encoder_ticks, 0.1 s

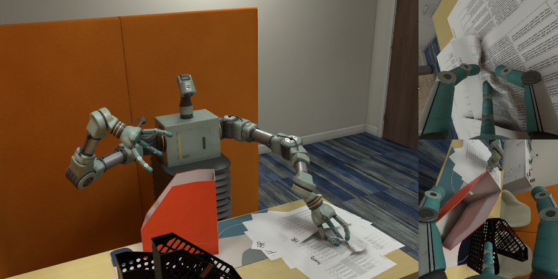R joints 77 61 -20 109 -102 108 -157, 442 -259 381, 43 74 -53, 89 -22 41, 142, tips 0 -82 147, 71 41 147, -71 41 147. L joints 87 27 -101 58 -147 75 -63, 760 328 22, 54 36 -76, 17 -93 -32, 27, tips 0 22 147, 21 -12 148, -16 -11 147. Torso joints 198. Camera 1795 -607 928, -87 35 -34, 39 92 -4
2922,2737,1825,3286,893,3280,265,142,0,-82,147,71,41,147,-71,41,147,3037,2357,898,2704,374,2901,1336,27,0,22,147,21,-12,148,-16,-11,147,198

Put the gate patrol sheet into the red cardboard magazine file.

2923,2736,1824,3285,892,3280,265,142,0,-82,147,71,41,147,-71,41,147,3032,2356,895,2704,375,2903,1335,12,0,22,147,18,-10,147,-12,-7,147,198
